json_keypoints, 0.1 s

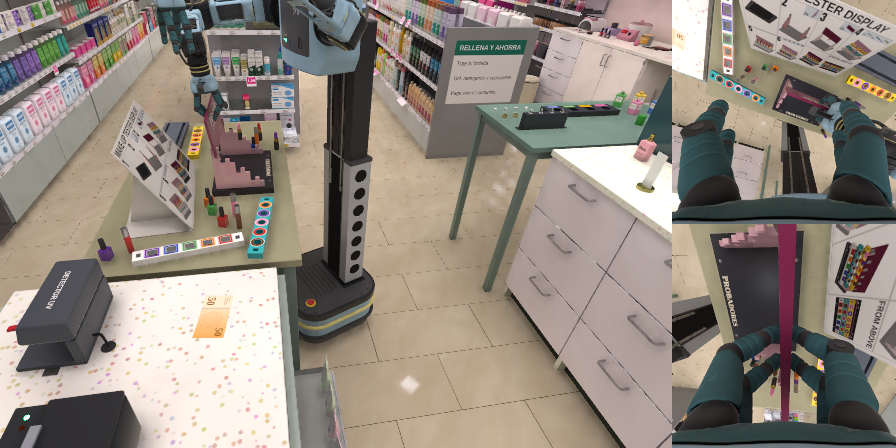R 405 -57 1126, -9 3 -100, 93 -36 -10, 1, tips 19 -8 130, 19 9 130, -19 9 130, -19 -8 130. L 500 86 1383, 0 0 -100, 0 -100 0, 112, tips 19 66 131, 19 -66 131, -19 -66 131, -19 66 131. Base. Camera 737 1252 1610, -44 -69 -58, -85 52 3
{"right": {"points": [415.8, -60.7, 1245.7, 395.1, -52.8, 1127.3, 414.2, -60.2, 1125.3], "thumb": [18.7, -7.7, 129.7], "index": [18.6, 9.2, 130.2], "middle": [-18.6, 8.8, 129.9], "ring": [-18.6, -8.1, 130.3]}, "left": {"points": [500.4, 85.7, 1502.6, 500.4, 20.1, 1382.5, 500.4, 151.8, 1382.8], "thumb": [18.6, 66.1, 131.0], "index": [18.6, -66.1, 131.1], "middle": [-18.6, -66.1, 131.0], "ring": [-18.6, 66.1, 131.0]}, "base": [0.0, 0.0, 0.000]}

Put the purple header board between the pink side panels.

{"right": {"points": [412.2, -57.4, 1233.6, 394.0, -49.9, 1114.8, 412.6, -57.1, 1113.1], "thumb": [18.8, 18.5, 113.6], "index": [18.6, -32.5, 93.4], "middle": [-18.6, -31.9, 95.1], "ring": [-18.6, 32.0, 96.3]}, "left": {"points": [501.8, 87.0, 1502.1, 501.7, 21.2, 1382.1, 501.7, 152.9, 1382.2]}, "base": [0.1, 0.1, 0.000]}
